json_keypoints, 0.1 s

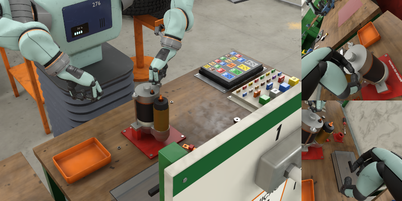R 447 -217 252, 0 1 -100, 76 65 0, 8, tips 15 25 91, 15 54 92, 6 36 62. L 420 44 183, -1 0 -100, -30 95 0, 0, tips 15 -30 90, 15 -48 92, 6 -37 57. Base. Camera 1133 -520 795, -64 48 -60, 62 79 -3
{"right": {"points": [446.5, -217.3, 371.9, 435.9, -225.7, 251.8, 457.2, -207.7, 252.0], "thumb": [14.7, 24.7, 90.6], "index": [14.5, 54.3, 92.0], "middle": [5.6, 36.0, 62.0]}, "left": {"points": [420.8, 44.0, 302.9, 417.1, 53.6, 183.0, 423.2, 34.5, 182.9], "thumb": [14.9, -29.6, 90.0], "index": [15.3, -48.0, 92.0], "middle": [5.7, -36.6, 56.6]}, "base": [0.0, 0.0, 0.000]}

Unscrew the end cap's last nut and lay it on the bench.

{"right": {"points": [446.5, -218.2, 371.6, 435.7, -226.6, 251.5, 457.4, -208.3, 251.7], "thumb": [14.8, 24.7, 90.5], "index": [14.5, 54.2, 91.9], "middle": [5.6, 36.1, 62.1]}, "left": {"points": [421.4, 44.3, 302.8, 414.3, 51.1, 182.8, 428.2, 36.6, 182.8], "thumb": [15.8, -36.9, 86.1], "index": [17.3, -40.8, 87.4], "middle": [5.7, -36.5, 55.5]}, "base": [0.0, 0.1, 0.000]}
